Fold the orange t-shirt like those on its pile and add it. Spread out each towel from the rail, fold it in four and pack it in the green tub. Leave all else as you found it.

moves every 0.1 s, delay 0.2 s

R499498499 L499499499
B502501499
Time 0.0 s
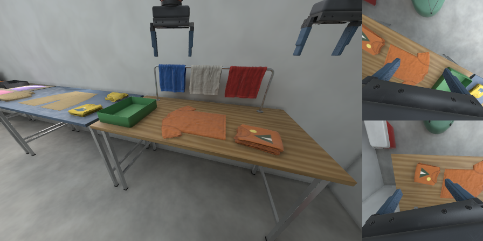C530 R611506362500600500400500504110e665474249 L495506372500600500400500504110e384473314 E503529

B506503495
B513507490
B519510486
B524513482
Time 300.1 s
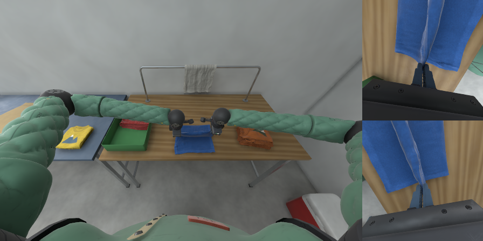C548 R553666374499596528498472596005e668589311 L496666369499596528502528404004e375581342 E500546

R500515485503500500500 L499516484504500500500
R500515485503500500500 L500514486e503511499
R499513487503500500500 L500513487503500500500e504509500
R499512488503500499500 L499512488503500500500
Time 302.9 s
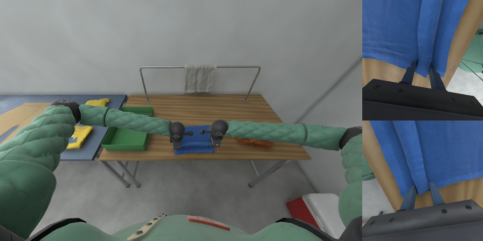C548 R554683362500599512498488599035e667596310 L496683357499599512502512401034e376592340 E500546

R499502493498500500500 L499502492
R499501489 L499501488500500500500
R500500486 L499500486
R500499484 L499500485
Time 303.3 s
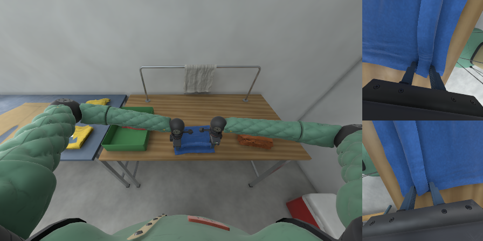C548 R554684361499600500497500600035e665596312 L496684356500600500502500400034e377592340 E500546

R499499484 L499501484
R499500484 L499501483
R499500483 L499500483
R499499482 L499500482
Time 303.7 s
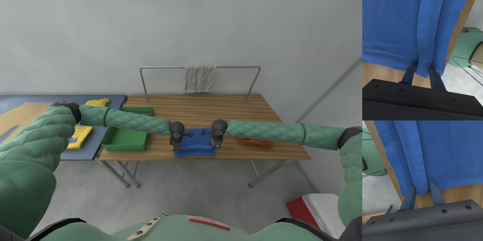C548 R554684355499600501498499600035e667596310 L496684350500600501502501400034e376593340 E500546

R500499482 L499501481
R500499483 L499501483
R499499485 L499500484
R499497489e499498502 L499498488
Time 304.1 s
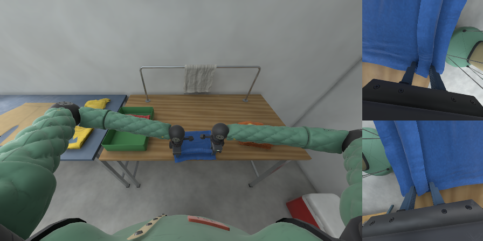C548 R554684348499600501498499600035e669597307 L496684344500600501503501400034e375595339 E500546

R499495492 L499496492
R499490496 L499491495
R499486497 L499486497e500491503
R499486498 L499487498
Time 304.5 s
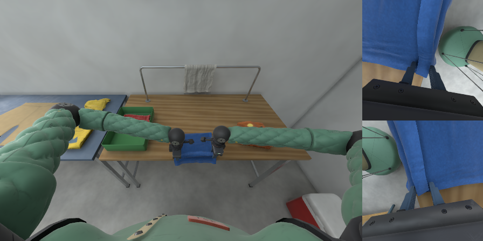C548 R554683343499600500498500600035e670596306 L496683339500600501502501400034e375595339 E500546

R499489499 L499490498
hold
hold
hold
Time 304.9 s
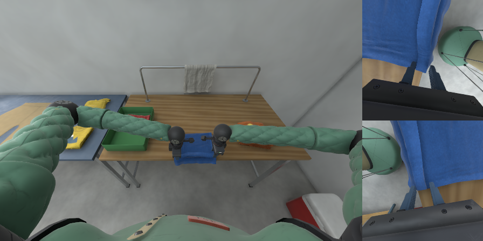C548 R554678342499600500498500600035e671594306 L496679338500600500503500400034e375593339 E500546

L500498499
hold
L500498499
hold
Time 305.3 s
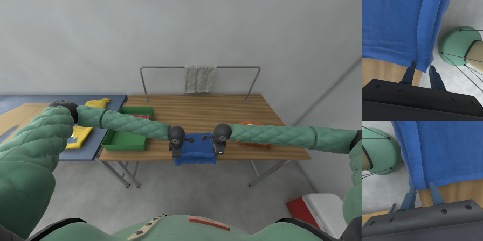C548 R554678343499600500498500600035e671594306 L497678338500600500503500400034e375592339 E500546

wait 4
R499498501499500499493 L499499502499500500493
R500498503 L499499505
R499499505499500500493 L499500507499500500500
R499501506498500500500 L500500509498500499493
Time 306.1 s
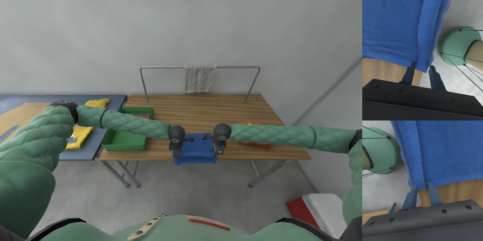C548 R554678343500600499498501600028e671594306 L497678339500600499502499400034e375592340 E500546

R499501506498500500493 L500501509
R499501506 L499502509499500500493
R499502504499500499494 L499503508499500500500
R499504503 L499504507499500500494
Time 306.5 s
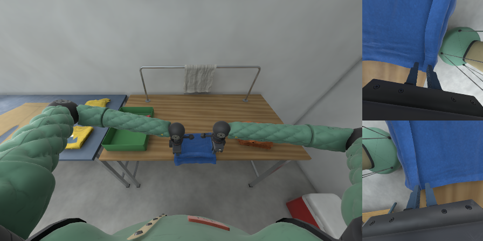C548 R554679346500600497498503600015e670594307 L497679343500600497502497400014e375592339 E500546

R499505503 L499505505
R500505503 L499505504
R500504502 L499504503
R499503500 L500503501
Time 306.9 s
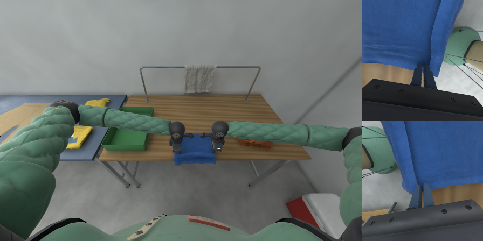C548 R554681348501600496498504600007e668595309 L497681346500600496502496400007e375593340 E500546

R499501499500500500503
R499499499500500500503 L499499499501500500503
R499498500501500500497 L499498499501500500497
L499499499
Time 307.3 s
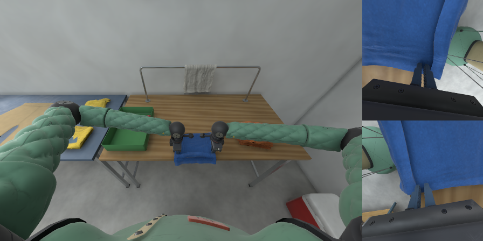C548 R554683349501600496498504600010e668596309 L497683347500600496502496400007e376593340 E500546

L499499499500500500497
R499499499500500500497
hold
R499499499500500500507
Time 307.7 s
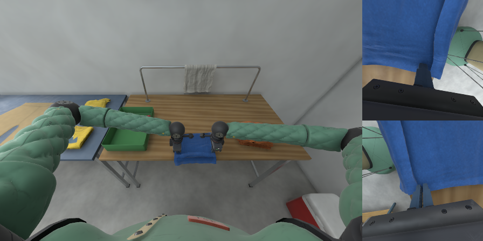C548 R554683349501600497498503600000e668596309 L496683347500600496502496400000e376593340 E500546

hold
hold
hold
hold
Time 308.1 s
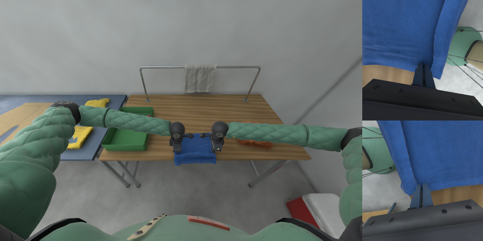C548 R554683349500600496498504600004e668596309 L496683347500600496502496400003e376593340 E500546

L499499499
L499500499
hold
L499499499
hold
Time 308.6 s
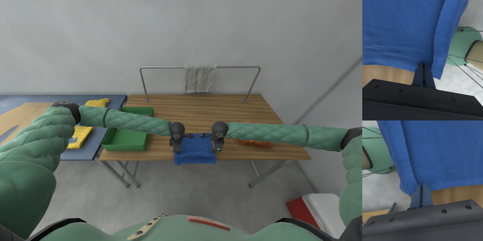C548 R554683349500600496498504600004e668596309 L496683347500600496502496400003e376593340 E500546

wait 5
L499500499
R499500499
R499501499 L499500499
L499501499
R500500499
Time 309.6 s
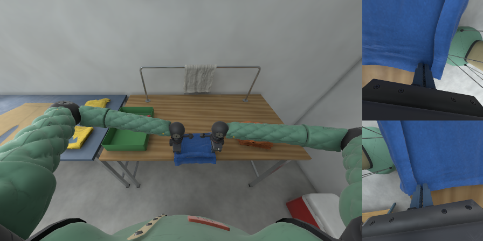C548 R554683349500600496498504600004e668596309 L496683347500600496502496400003e376594339 E500546

R500501499 L499500499
L499500499
R499500499
hold
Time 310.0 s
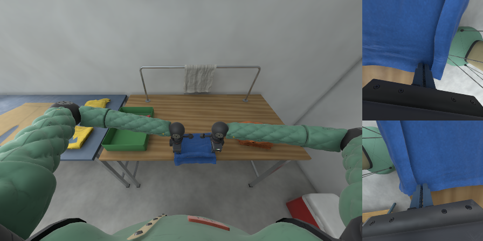C548 R554684349500600496498504600004e668596309 L496684347500600496502496400003e376594339 E500546

hold
R499500497500500500540 L499500497500500500540
R499500489500500500540 L499500489500500500540
R499499481500500500540 L500499481500500500540
R500499477500500500540 L500499478500500500540
R500500480500500500540 L499500480500500500540
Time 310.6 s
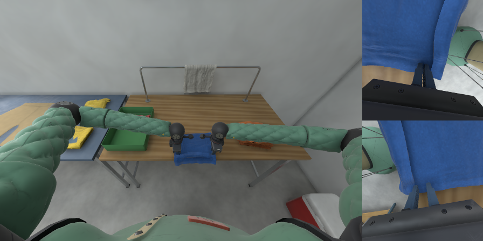C548 R554684347500600496498504600031e668596308 L496684345500600496502496400013e376594339 E500546

R499499485 L499500485500500500540
R499499491 L499499491500500500526
R499500496 L499500495
hold
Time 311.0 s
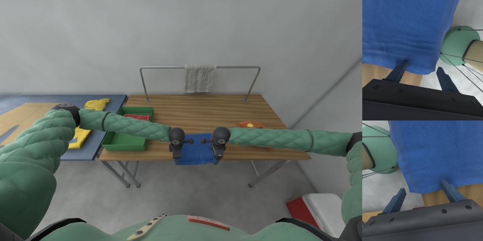C548 R554684339500600497498503600090e670597305 L497684338500600497503497400084e375596339 E500546

hold
hold
hold
hold
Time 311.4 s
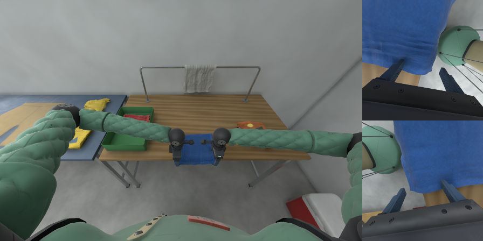C548 R554684338500600497498503600090e671597305 L497684337500600497502497400090e375597338 E500546

hold
hold
hold
hold
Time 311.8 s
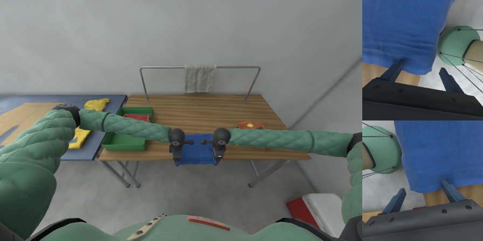C548 R554684338500600497498503600090e670597305 L497684337500600497502497400090e375597338 E500546

hold
hold
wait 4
R499495499 L499496499
R499491500 L499492500
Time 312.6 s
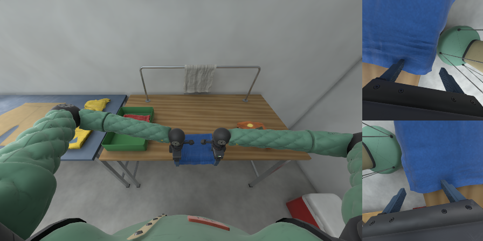C548 R554684338500600497498503600090e670597305 L497684337500600497502497400090e375597338 E500546

R500490503 L499491503
R500491507501500499500 L499491508
R499494519 L500493519501500500500
R499496530502500500500 L500496530502500499500
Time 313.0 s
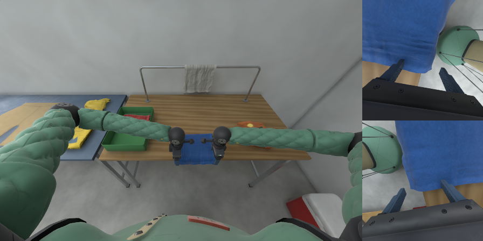C548 R554681339500600496498504600090e671596305 L497681337500600497502497400090e375595339 E500546

R499497537 L500498536502500499500
R499498538502499500500 L499499536502499500500
R499499533e489498515 L500500532e508494507
R500501526 L500501526
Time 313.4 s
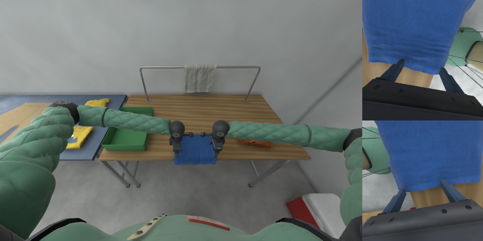C548 R554680351500600498498502600090e668595309 L497680349501600498502498400090e375593340 E500546

R500503521 L500503522
R500505516 L499505517
R499504512 L499504512
R499503508 L499503507
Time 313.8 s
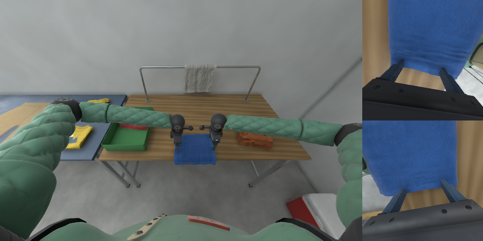C548 R554681364500600499497501600090e665595313 L497681362500600499503499400090e377591341 E500546

hold
R499499500 L499499500
hold
hold
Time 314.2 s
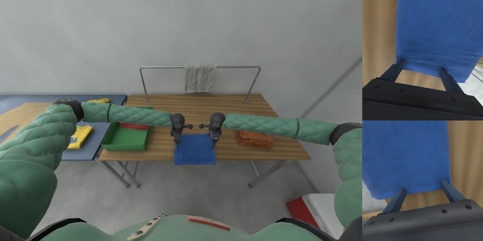C548 R554683368500600500497500600090e663596314 L497683366500600500503500400090e378591341 E500546

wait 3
R499499499
R499500499 L499500499
L499501499
R500500499
R500501499 L500500499
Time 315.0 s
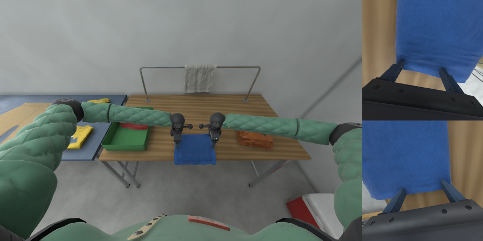C548 R554683368500600500497500600090e663596314 L496683366500600500503500400090e378591341 E500546

R499501499
L499500499
hold
hold
L499500500
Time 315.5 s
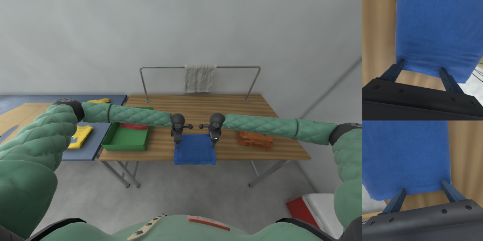C548 R554684368500600500497500600090e663596314 L497683366500600500503500400090e378592341 E500546

R499500502 L499500503
R499500506 L499500506
R499500510 L499500510
R499500512 L499500513
R500500514 L499500515
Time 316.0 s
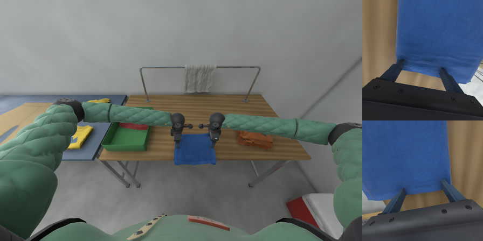C548 R554684370500600500497500600090e663596315 L497684368500600500503500400090e378592342 E500546

R500500516 L499500517
R499499517 L499500518
R499499518 L499500518
R499499517 L499500517
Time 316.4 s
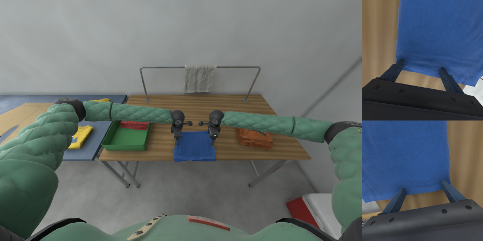C548 R554684376500600500497500600090e661596317 L496684374500600500503500400090e380591343 E500546

R499499516 L499500517
R499500514 L499500515
R499500513 L499500514
R499500511 L499500512
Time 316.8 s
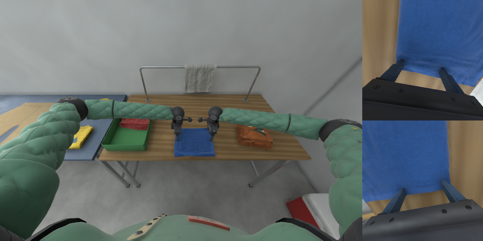C548 R554684383500600500497500600090e658597320 L496684382500600500503500400090e382591344 E500546

R499500509 L499500509
R499499505 L499500505
hold
hold
